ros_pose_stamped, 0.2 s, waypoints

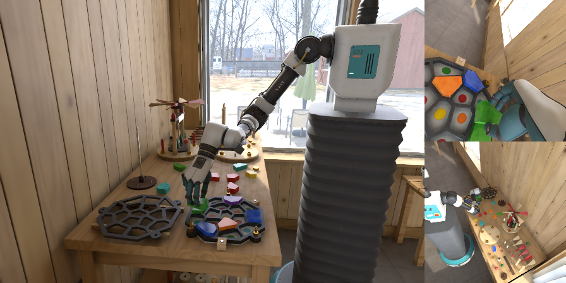R 444 -455 67, -1 -9 -100, 99 -13 0, 30, tips 15 21 124, 24 67 125, 6 65 125, -10 43 55, -22 42 51. Base. Camera 1131 -130 489, -89 -36 -29, -37 93 0
pose: {position: {x: 0.4440, y: -0.4554, z: 0.0669}, orientation: {x: 0.750, y: 0.660, z: -0.031, w: 0.030}}
gripper: {position: 0.0295}
thumb: {thumb_x: 0.0148, thumb_y: 0.0214, thumb_z: 0.1244}
index: {index_x: 0.0240, index_y: 0.0665, index_z: 0.1253}
middle: {middle_x: 0.0058, middle_y: 0.0653, middle_z: 0.1249}
ring: {ring_x: -0.0101, ring_y: 0.0433, ring_z: 0.0554}
little: {little_x: -0.0218, little_y: 0.0418, little_z: 0.0509}
base: {forward: 0.0000, left: 0.0000, turn_left: 0.000}

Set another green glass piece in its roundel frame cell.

pose: {position: {x: 0.5077, y: -0.3327, z: 0.0619}, orientation: {x: 0.624, y: 0.780, z: -0.028, w: 0.034}}
gripper: {position: 0.0146}
thumb: {thumb_x: 0.0155, thumb_y: 0.0360, thumb_z: 0.1215}
index: {index_x: 0.0225, index_y: 0.0605, index_z: 0.1237}
middle: {middle_x: 0.0055, middle_y: 0.0583, middle_z: 0.1224}
ring: {ring_x: -0.0102, ring_y: 0.0436, ring_z: 0.0552}
little: {little_x: -0.0213, little_y: 0.0413, little_z: 0.0516}
base: {forward: 0.0003, left: 0.0001, turn_left: 0.000}
